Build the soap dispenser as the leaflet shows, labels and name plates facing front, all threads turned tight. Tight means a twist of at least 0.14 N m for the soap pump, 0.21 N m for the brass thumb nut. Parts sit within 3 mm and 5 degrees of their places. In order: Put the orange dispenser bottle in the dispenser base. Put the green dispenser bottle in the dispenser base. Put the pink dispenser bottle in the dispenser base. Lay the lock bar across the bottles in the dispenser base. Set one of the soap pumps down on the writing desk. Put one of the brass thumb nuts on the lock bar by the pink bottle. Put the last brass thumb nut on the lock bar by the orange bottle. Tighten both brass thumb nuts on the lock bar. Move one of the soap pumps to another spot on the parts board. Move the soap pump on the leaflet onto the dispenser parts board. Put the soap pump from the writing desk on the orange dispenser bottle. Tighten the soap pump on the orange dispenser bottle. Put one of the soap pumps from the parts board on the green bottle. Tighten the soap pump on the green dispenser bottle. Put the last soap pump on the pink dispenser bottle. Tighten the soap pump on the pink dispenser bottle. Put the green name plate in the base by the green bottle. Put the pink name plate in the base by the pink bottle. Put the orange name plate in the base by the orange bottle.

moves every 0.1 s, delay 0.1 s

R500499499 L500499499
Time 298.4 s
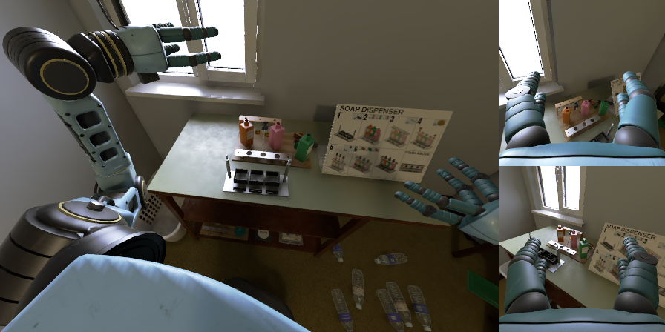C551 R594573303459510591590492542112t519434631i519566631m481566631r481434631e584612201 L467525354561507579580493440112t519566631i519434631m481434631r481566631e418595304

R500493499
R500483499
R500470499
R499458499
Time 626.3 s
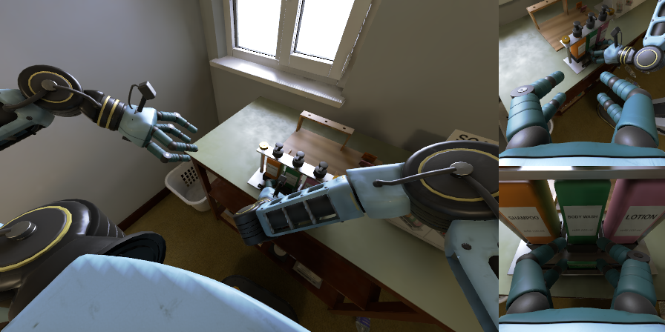C551 R526619323548554570583500444041t518471631i519529631m481529631r481471631e561543278 L461569326575564517523499403049t518533631i519468631m481467631r481533631e381543252

Rr500500499
Rm500500499r500500499
Rm500500499r500499500
Rm500501499r500499500
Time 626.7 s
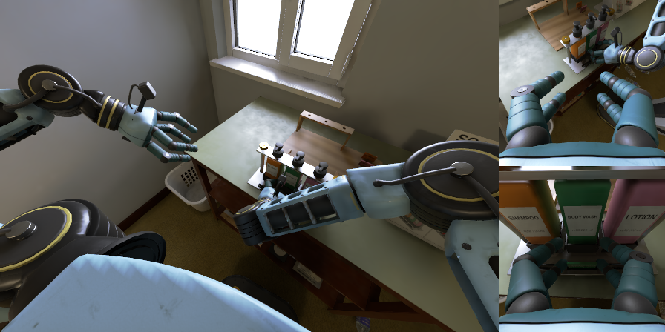C551 R526619323548554570583500444050t518466631i519533631m481530631r481470630e561543278 L461569326575564517523499403049t518533631i519468631m481467631r481533631e381543252

Rm500502500r500498501
Rr500498501
Rm500503501r500498501
hold
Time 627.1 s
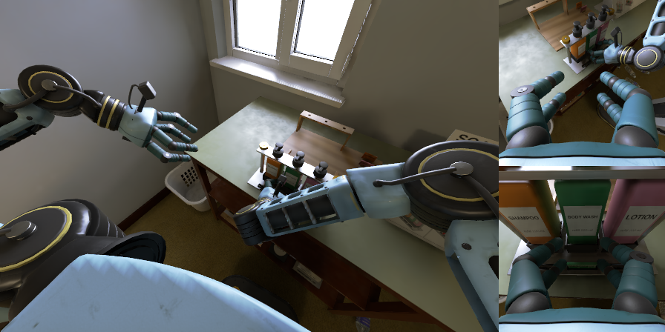C551 R526619323548554570583500444051t518466631i519533631m481531630r481468631e561543278 L461569326575564517523499403049t518533631i519468631m481467631r481533631e381543252

Rr500499500
hold
hold
R497490493t500501500m500499500r500501500
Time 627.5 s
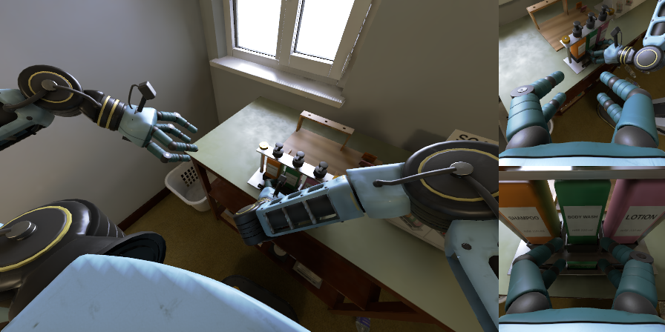C551 R526619323548554570583500444051t518466631i519533631m481533631r481466631e561543278 L461569326575564517523499403049t518533631i519468631m481467631r481533631e381543252

R494480487
R498467482
R507459479
R521454480
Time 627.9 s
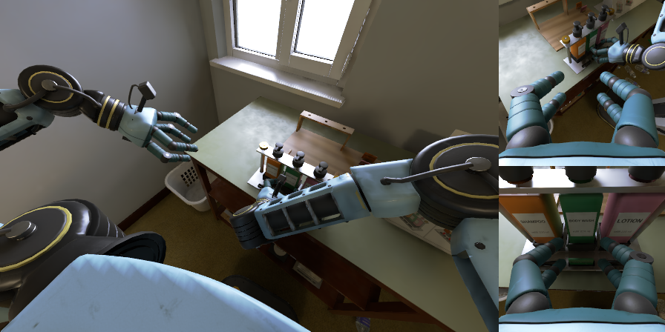C551 R525613320547554570583500444050t518467631i519533631m481533631r481467631e562539277 L461569326575564517523499403049t518533631i519468631m481467631r481533631e381543252

R532452481
R539451483
R542451483501501499500
R542452483
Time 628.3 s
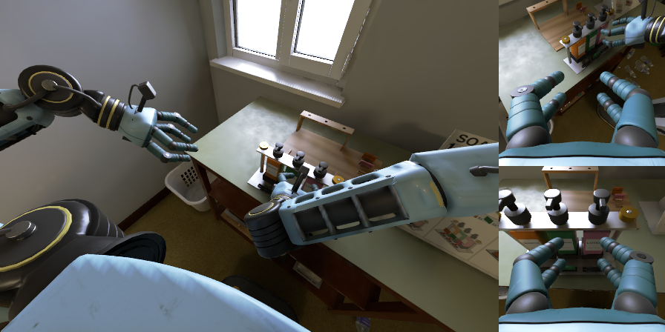C551 R534596313547554570583500444050t518467631i519533631m481533631r481467631e575527272 L461569326575564517523499403049t518533631i519468631m481467631r481533631e381544252

R542452483501502498500
R542453487
R543455491
R549465500501501499500
